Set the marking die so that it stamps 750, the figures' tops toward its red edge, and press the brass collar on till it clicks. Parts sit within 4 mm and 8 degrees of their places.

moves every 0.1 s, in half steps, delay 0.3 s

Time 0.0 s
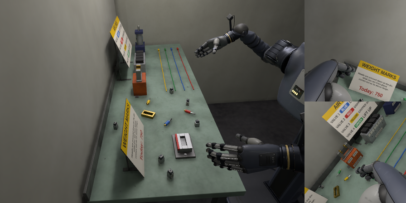C537 R572612500436537433440530574096t515488623i521606624m504606625r487607622l472604602e682634531 L553616346456544578589512543096t515512623i521394624m504394625r487393622l472396602e640667312

hold
R500496500 L500496500
R500484500e500484500 L500484500e500484500
R500470500e502468499 L500470500e503468501
R500456500e500456500 L502456499e500456500
R502448499e495454503 L502448499e494452497
R500448500e493454504 L500448500e494452497
R500452500e497456502 L498454501e496454497
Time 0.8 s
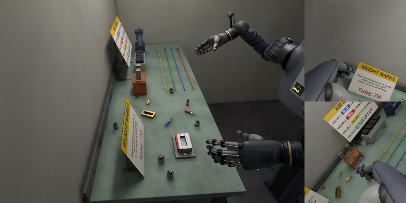C537 R572607500436537433440530574096t515488623i521606624m504606625r487607622l472604602e682631531 L553612346456544578589512543096t515512623i521394624m504394625r487393622l472396602e640663312

R500456500e500458500 L500458500e500458500
R500460500e502458499 L502458499e501460502
R500460500e502458499 L502458499e501460502
R500460500e502458499 L500458500e500458500
R500458500e500458500 L498458501e500458500
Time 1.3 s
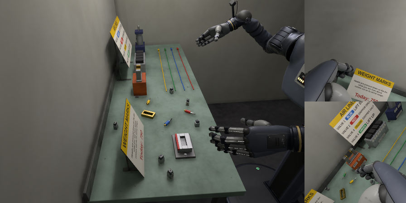C537 R572594500436537433440530574096t515488623i521606624m504606625r487607622l472604602e681619531 L553599346456544578589512543096t515512623i521394624m504394625r487393622l472396602e639651311

R500458500e502460499 L500460500e500458500
R502466499e504462495 L500468500e506464503
R502480499e508474493 L500480500e509476504
hold
R500500500
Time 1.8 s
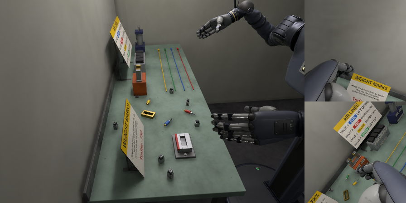C537 R572583500436537433440530574096t515488623i521606624m504606625r487607622l472604602e681607531 L553588346456544578589512543096t515512623i521394624m504394625r487393622l472396602e639640311

L500500500
hold
hold
Rm500499500
Ri498500500m500485500r500492501l500499501
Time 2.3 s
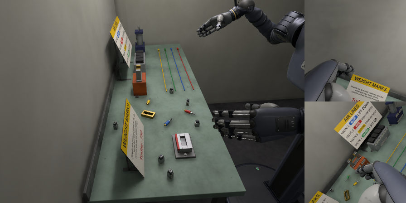C537 R572582500436537433440530574096t515488623i521606624m504606625r487607622l472604602e682604530 L553586346456544578589512543096t515512623i521394624m504394625r487393622l472396602e640637312

Ri496500500m500453485r500462496l502480507
Ri495500500m501445465r502437471l505448498
Rm502458453r502446450l507437471
Ri498500500m502482464r502473451l505458452
Rr501495472
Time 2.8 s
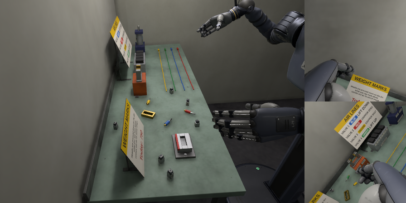C537 R573582500436537433440530574086t515488623i518605624m504573619r487581621l473592607e682604530 L553586346456544578589512543096t515512623i521394624m504394625r487393622l472396602e640637312

Rl500500482
hold
Rm500500499r500500499l501500498
R497498495497498502500
R495494487490496503500l500501499
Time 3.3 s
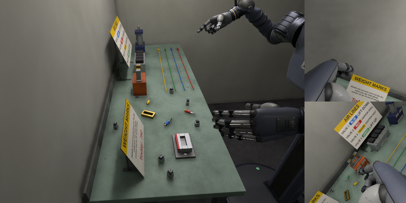C537 R573582500436537433440530574072t515488623i516605624m506544575r490540567l478538561e682604530 L553586346456544578589512543096t515512623i521394624m504394625r487393622l472396602e640637312

R494490478484492504500
R492486470479488507500
R490480462471486510500
R490472458463484512500e487514498
R491464455454482512500e487514498
R490456453448480513500e482520496
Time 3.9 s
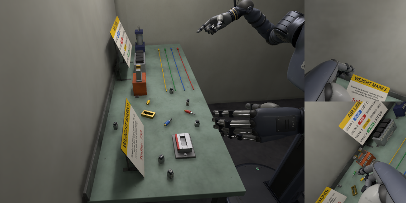C537 R571579495439527426435536567072t515488623i516605624m506544574r490540566l478539560e680606530 L553586346456544578589512543096t515512623i521394624m504394625r487393622l472396602e640637312

R491446455442480515500e475524496
R493438463434478514500e472526495
R494430473427478513500e469528494
R494424485419478511500e466528492
R491424500413478508500e463530491
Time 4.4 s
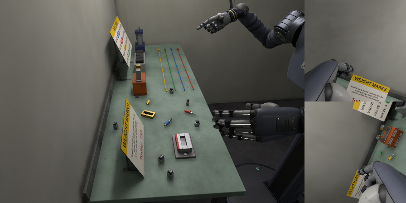C537 R569567483452485414421550536072t515488623i516605624m506544574r490540566l478539560e675611530 L553586346456544578589512543096t515512623i521394624m504394625r487393622l472396602e640637312

R484430520408478504500e459530489
R475440537403478499500e455528489
R462454551399480492500e452526488
R448476562396480483500e449524487
R432502563397480476500
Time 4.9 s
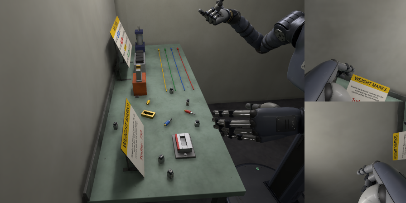C537 R567545482471424442415548480072t515488623i516605624m506544574r490540566l478539560e666618528 L553586346456544578589512543096t515512623i521394624m504394625r487393622l472396602e640637312

R416532559397480468500
R405560544399480458500e443514489
R397590526404480448500e443510489
R398616498410478438500e441506489
R403638467415478431500e441502489
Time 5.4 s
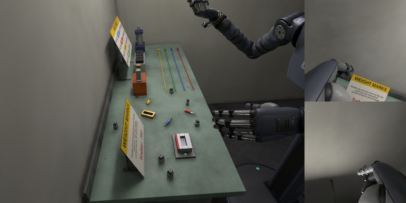C537 R551541500459411521429516432072t515488623i516605624m506544574r490540566l478539560e651624525 L553586346456544578589512543096t515512623i521394624m504394625r487393622l472396602e641637312

R419652438425478423500e440498490
R441660412435478417500e440494490
R461654394446476416500e436490488
R479640386458472418500e435486486
R502626382470470418500e432482485
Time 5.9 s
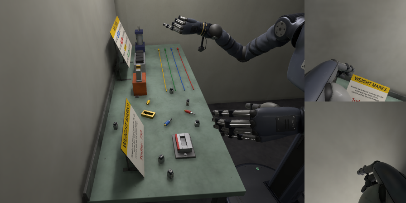C537 R524576498420484557444489418072t515488623i515605624m506544574r490540566l478539560e636626521 L553586346456544578589513543096t515512623i521394624m504394625r487393622l472396602e640637312

R524610383478468420500
R537604394483468420500
R541612415481474417500e446484478
R545612429480480415500e451488475
R552594438481484417500e455490473
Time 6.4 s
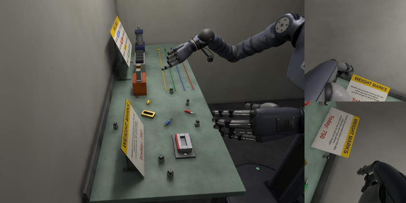C537 R521615467428562531458497409072t515488623i515605624m506544574r490540566l478539560e618623516 L553586346456544578589512543096t515512623i521394624m504394625r487393622l472396602e640637312

R558570444484484422500e456490472
R558550451485484428500e459488472
R555532460488484433500e462486473
R550516467489486440500e463486475
R545504474492486445500e467484477
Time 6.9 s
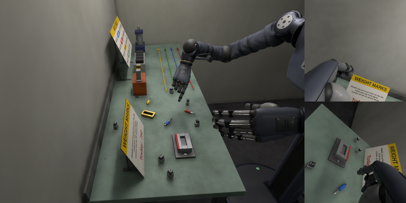C537 R536643447488599508478505403072t515488623i515605624m506544574r490540566l478539560e605620510 L553586346456544578589512543096t515512623i521394624m504394625r487393622l472396602e640637312

R539496483493488451500e470484480
R532490487494490457500e475486480
R526486490495492464500e479488482
R521484493496492468500e480488484
R515484494494492473500e481488487
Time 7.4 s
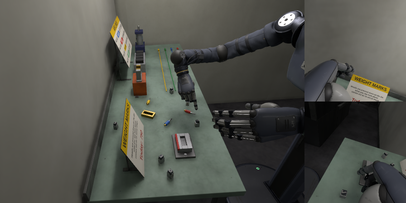C537 R551646439540592502494505400072t515488623i515606624m506544574r490540566l478539560e596616503 L553586346456544578589512543096t515512623i521394624m504394625r487393622l472396602e640637312

R510486497497494479500e485490490
R506488499497496483500e491492492
R504492500498498488500e493492495
R504496500
hold
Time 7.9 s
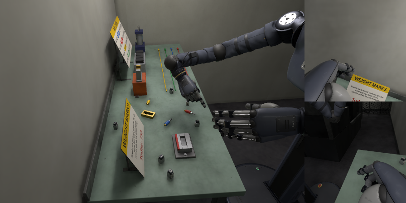C537 R557642437564577502502501400072t515488623i515606624m506544574r490540566l478539560e591613500 L553586346456544578589512543096t515512623i521394624m504394625r487393622l472396602e640637312

R500498500500500500500
hold
hold
R484532495t500502501i500498501
R470564492t500510501i500490501
R464580488t500512501i500489501
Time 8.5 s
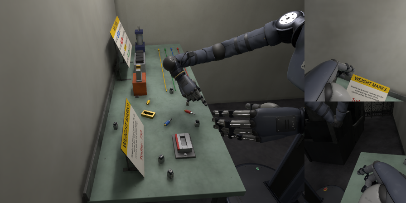C537 R558641437568573502503500400072t515488623i515606624m506544574r490540566l478539560e590612499 L553586346456544578589512543096t515512623i521394624m504394625r487393622l472396602e640637312

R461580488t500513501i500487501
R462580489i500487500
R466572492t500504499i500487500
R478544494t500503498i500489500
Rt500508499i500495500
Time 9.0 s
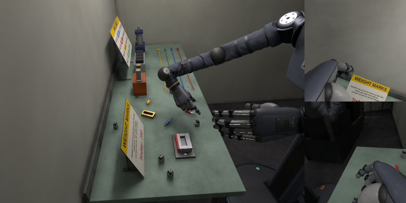C537 R551656435568573502503500400054t515499625i516593625m506544574r490540566l478539560e586614488 L553586346456544578589512543096t515512623i521394624m504394625r487393622l472396602e640637312

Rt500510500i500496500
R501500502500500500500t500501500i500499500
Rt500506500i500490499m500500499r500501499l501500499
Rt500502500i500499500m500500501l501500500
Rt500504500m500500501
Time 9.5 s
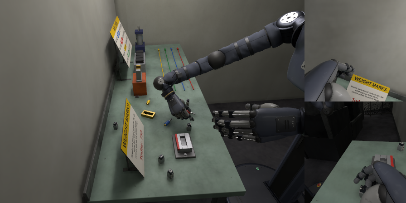C537 R546666433568573502503500400036t515510624i516579625m506544574r490540566l478539560e582613478 L553586346456544578589512543096t515512623i521394624m504394625r487393622l472396602e640637312

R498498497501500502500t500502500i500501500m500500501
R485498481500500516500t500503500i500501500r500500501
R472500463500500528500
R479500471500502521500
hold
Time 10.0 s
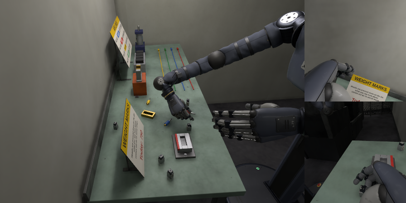C537 R546666433568573502503500400030t515514624i516576625m506544575r490541566l479539559e582613478 L553586346456544578589512543096t515512623i521394624m504394625r487393622l472396602e640637312

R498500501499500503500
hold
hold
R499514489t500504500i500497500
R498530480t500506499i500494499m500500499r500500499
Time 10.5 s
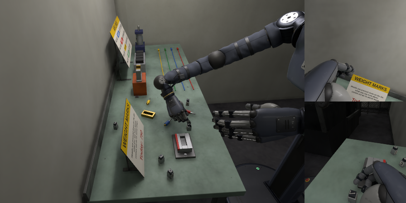C537 R541666428558582502502500400028t515516625i516576625m506544575r490540566l479539560e582613478 L553586346456544579589512543096t515512623i521394624m504394625r487393622l472396602e640637312

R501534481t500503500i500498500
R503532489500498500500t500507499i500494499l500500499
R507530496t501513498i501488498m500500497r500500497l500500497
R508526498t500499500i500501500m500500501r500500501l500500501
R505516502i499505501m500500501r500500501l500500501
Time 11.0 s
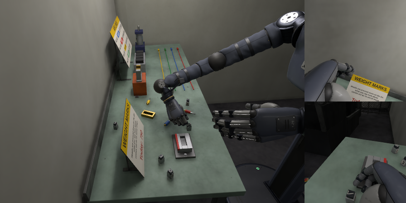C537 R541671425558582502503500400022t515521624i516572625m506544574r490540566l479539560e581614473 L553586346456544578589512543096t515512623i521394624m504394625r487393622l472396602e640637312

hold
R500500500
Ri500501500
Rt500505500i500496500
Rt500512500i500489500
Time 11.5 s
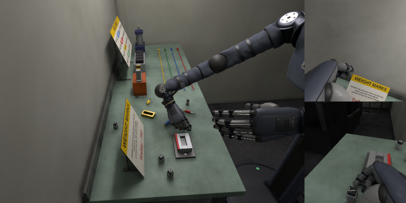C537 R542676425557582502503500400021t515522624i515572625m506544574r490540566l479539560e582615470 L553586346456544578589512543096t515512623i521394624m504394625r487393622l472396602e640637312

Ri500489500
Rt500511500i501489500
Rt500502499i500496499
Rt500505498i501494498m500500497r500500498l500500498
Rt501509496i502491496r500500497l501500497
Ri501492497m500500497
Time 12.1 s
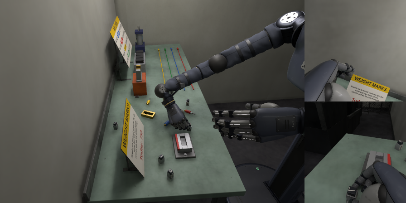C537 R542676425557582502503500400006t515531624i515562626m506544574r490540566l479539560e582615470 L553586346456544578589512543096t515512623i521394624m504394625r487393622l472396602e640637312

R500496500t501510497i501491497m500500497r500500497l501501497
R500484500500504500500m500500497r500500497
R500470500500510500500t501509498m500500497l500500498
R500468500500520500500m500500497r500500497l500500498
R497472499500532500500e525512564
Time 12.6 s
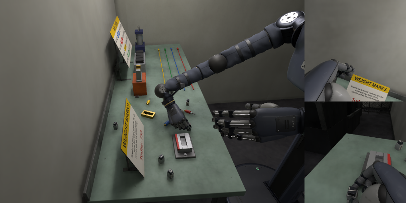C537 R542676425557582502503500400005t515532623i516561625m506544571r490540563l479539556e582615470 L553586346456544578589512543096t515512623i521394624m504394625r487393622l472396602e640637312

R499478498500538500500m500500497r500501497l500501498e529512568
R499480498500540500500
R498482497500540500500m500500497l500501498
R499484498498536501500r500501498
R499490498497522499500
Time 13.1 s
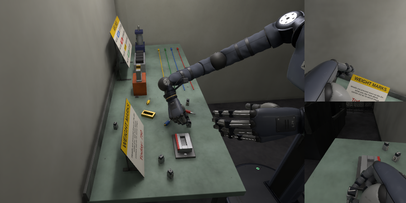C537 R542669424556582490482501402005t515532624i516561625m507544566r490540559l479540553e587618484 L553586346456544579589512543096t515512623i521394624m504394625r487393622l472396602e640637312

R500496500m500501499r499501499l500501499
hold
R500500500500500500500
R500498500500502500500t502510498r500501500
R500492500500516500500
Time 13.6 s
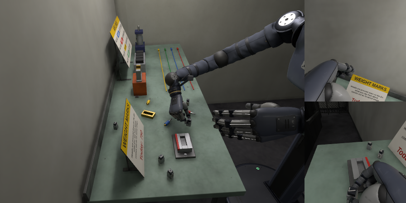C537 R541666423552582476459500409005t515532624i516561625m507544563r490542556l478541551e593620494 L553586346456544578589512543096t515512623i521394624m504394625r487393622l472396602e640637312

R501488497500530500500
R501486497500538500500
R501484497500540500500
R501484497500540500500
R500484496500538500500
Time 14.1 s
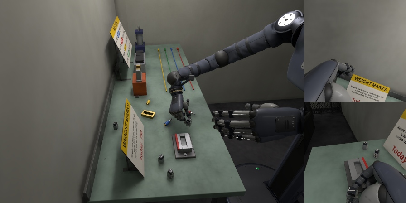C537 R541665422550582470449500414005t515533624i516561625m507545563r490543556l478542551e596621498 L553586346456544579589512543096t515512623i521394624m504394625r487393622l472396602e640637312

R500486496500538500500
R500486496500538500500
R502488495500538500500
R502488495500540500500
R501486493500540500500
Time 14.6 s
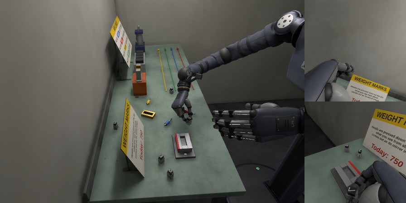C537 R540661421536582455422500438005t516533624i516561625m507545563r490543556l478542551e604621507 L553586346456544579589512543096t515512623i521394624m504394625r487393622l472396602e640637312

R501488493500538500500
R500488491500538500500
R500490491500540500500
R500490491500540500500
R500492491500538500500
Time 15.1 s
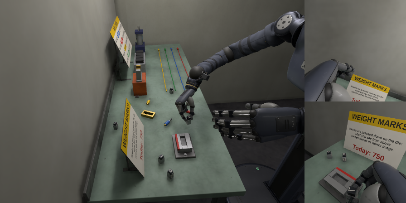C537 R540658419518582446405500469005t516533624i516561625m507545563r490543556l478542551e610622512 L553586346456544579589512543096t515512623i521394624m504394625r487393622l472396602e640637312

R499492489500538500500
R498494488500540500500
R499496487500540500500
R499496487500540500500
R498498485500538500500e504532442
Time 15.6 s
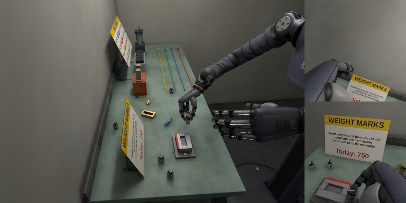C537 R539655417498582443400500504005t516533624i516561625m507545563r490543556l478542551e615631505 L553586346456544578589512543096t515512623i521394624m504394625r487393622l472396602e640637312

R497502483502538499500e501530440
R497502483502538499500e501528433
R497502483500540500500e502526430
R497502483501540502500
R497504483503538501500
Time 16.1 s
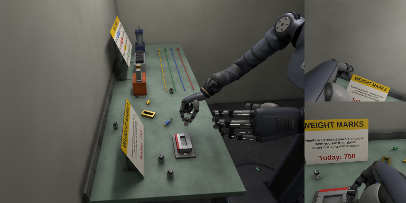C537 R537655413478582447408500539005t516533624i516561625m507545563r490543556l478542551e618641491 L553586346456544578589512543096t515512623i521394624m504394625r487393622l472396602e640637312

R497504483502538499500
R497504483500538500500e485500442
R497506483500538500500e473492453
R496506484500538500500e478492446
R496508484500538500500e489496435
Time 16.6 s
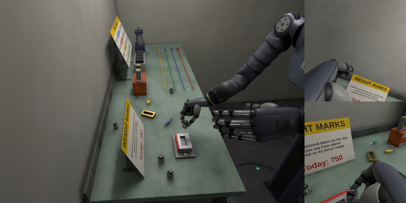C537 R536656409460582459428500569005t516533624i516561625m507545563r490543556l478542551e618646472 L553586346456544578589512543096t515512623i521394624m504394625r487393622l472396602e640637312

R496508484500538500500e492496433
R498508485500540500500e492492433
R498508485502540499500e490486434
R496512484502538499500e477478444
R497516486500536500500e467474457
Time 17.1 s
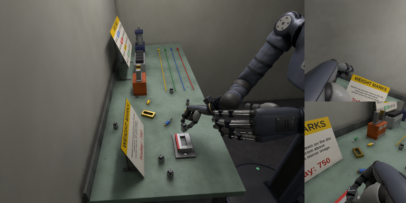C537 R534658406448582475457500590005t516533624i516561625m507545563r490543556l478542551e614645457 L553586346456544578589512543096t515512623i521394624m504394625r487393622l472396602e640637312

R497518490500532500500e469474469
R499520494500526500500e476480477
R501514497499514498500e486488487
hold
hold
